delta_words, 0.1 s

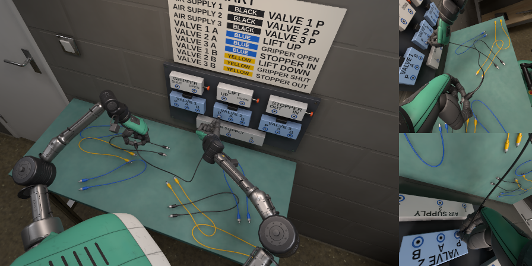R 62 874 696, 35 1 94, -55 81 20, 0, tips 15 41 124, 24 57 125, 7 47 126, -10 42 58, -21 41 53. L -250 882 596, -27 95 -16, -94 -30 -16, 1, tips 19 -35 107, 18 -57 108, 7 -45 63, -10 -43 56, -22 -42 51. Base. Camera 1104, -1 80 59, 100 1 0

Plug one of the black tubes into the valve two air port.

R right 0t501513495i499494498m499493496r500501498l500501498 L right 1 close 1t501491496i501509495m500500500r500501500l501500500
